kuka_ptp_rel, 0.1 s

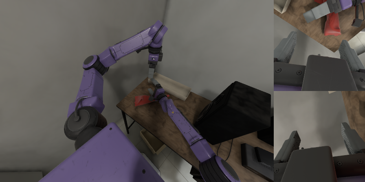R joints 57 -12 99 55 17 -7 -41, 531 331 95, 34 94 -3, -14 2 -99, 91. L joints 97 61 106 96 37 147 101, 498 325 249, 0 0 -100, -83 -56 0, 94. Torso joints 603. Base. Camera 104 55 596, 46 47 -76, 71 -70 0

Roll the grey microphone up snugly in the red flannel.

R: PTP_REL {A1 0.01, A2 -0.06, A3 -0.01, A4 -0.06, A5 -0.02, A6 0.01, A7 0.00}
R: GRIP(93.7)
L: PTP_REL {A1 -0.02, A2 0.07, A3 0.02, A4 0.02, A5 0.03, A6 -0.03, A7 -0.02}
